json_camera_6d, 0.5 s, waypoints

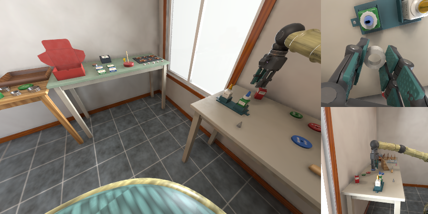R 569 -140 629, 0 77 64, -1 -64 77, 29. Base. Camera 1329, 0 -77 -64
{"arm": {"position": [0.569, -0.140, 0.629], "rotation": [-1.000, 0.011, -0.009, -0.014, -0.639, 0.769], "gripper": 0.029}, "base": [0.000, 0.000, 0.000]}

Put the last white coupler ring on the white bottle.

{"arm": {"position": [0.492, -0.182, 0.662], "rotation": [-0.535, 0.543, -0.647, -0.845, -0.340, 0.414], "gripper": 0.024}, "base": [0.000, 0.000, 0.000]}
